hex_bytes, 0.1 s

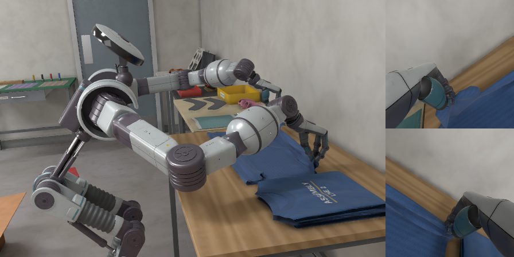R 444 533 1359, 12 99 2, 98 -12 14, 0, tips 21 48 154, 29 63 155, 6 60 154. L 381 459 1824, 13 99 1, -99 13 -10, 0, tips 21 -46 154, 30 -64 155, 6 -60 154. Base. Camera 608, -1 28 96, 100 5 0

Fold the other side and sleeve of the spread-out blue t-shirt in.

7FF7CE7F97C081C7E2FFF80080080080080080080080080080A8807DE8327F47BDFFF800800800800800800800800800800800800
